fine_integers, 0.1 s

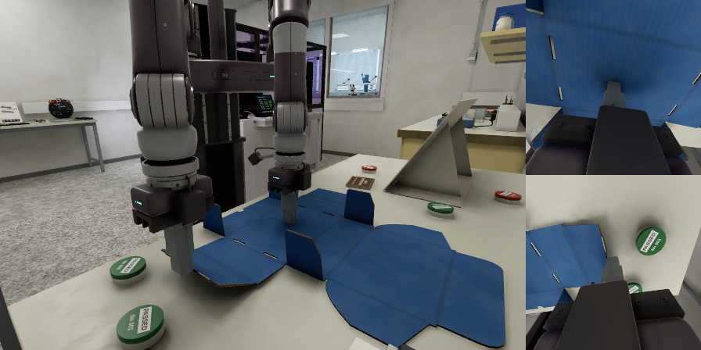R 466 -360 55, 1 -1 -100, 24 -97 1, 0. L 386 -81 15, 0 1 -100, 23 -97 -1, 0. Base. Camera 809 -464 283, -77 57 -28, 59 80 -2
46623,-36025,5490,31047,3835,179,0,38617,-8148,1481,-31129,-3703,14,0,0,0,0

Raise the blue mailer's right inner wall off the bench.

46351,-34765,6877,31133,3845,81,0,38566,-8158,713,-31158,-3698,28,0,17,-3,0
